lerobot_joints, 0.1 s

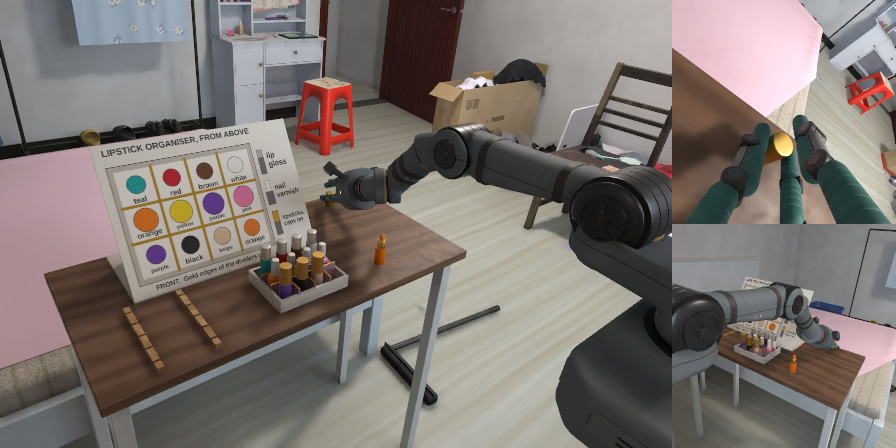R joints 7 -4 86 50 23 -23 83, 949 -89 797, 88 -15 -46, 45 -8 89, 27. Torso joints 717. Base. Camera -10 655 1375, 68 -55 -48, -60 -80 6
{"j1.pos": 7.2, "j2.pos": -4.2, "j3.pos": 86.3, "j4.pos": 50.5, "j5.pos": 23.4, "j6.pos": -23.3, "j7.pos": 82.9, "grip.pos": 21, "t1.pos": 717.1, "forward.pos": 0.0, "left.pos": 0.0, "turn_left.pos": 0.0}

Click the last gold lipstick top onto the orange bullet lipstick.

{"j1.pos": 8.4, "j2.pos": -5.4, "j3.pos": 84.8, "j4.pos": 52.3, "j5.pos": 22.0, "j6.pos": -23.7, "j7.pos": 84.1, "grip.pos": 17, "t1.pos": 717.2, "forward.pos": 0.0, "left.pos": 0.0, "turn_left.pos": 0.0}
